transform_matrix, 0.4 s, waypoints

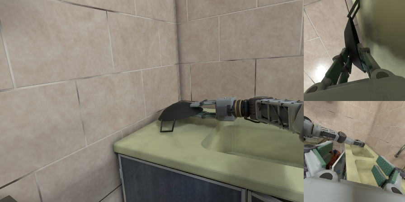R 403 -108 1139, 21 98 -7, 98 -21 -4, 112. L 728 787 954, 3 99 -10, -1 -10 -100, 27. Camera -6 480 1170, 79 57 -21, 57 -82 -9
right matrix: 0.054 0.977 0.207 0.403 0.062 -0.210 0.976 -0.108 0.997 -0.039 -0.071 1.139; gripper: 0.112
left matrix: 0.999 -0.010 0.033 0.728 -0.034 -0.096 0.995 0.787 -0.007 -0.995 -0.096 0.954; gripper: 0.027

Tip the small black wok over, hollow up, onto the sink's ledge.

right matrix: 0.053 0.977 0.207 0.404 0.061 -0.210 0.976 -0.108 0.997 -0.039 -0.070 1.139
left matrix: 0.999 -0.015 0.032 0.727 -0.033 -0.097 0.995 0.794 -0.012 -0.995 -0.098 0.964; gripper: 0.000
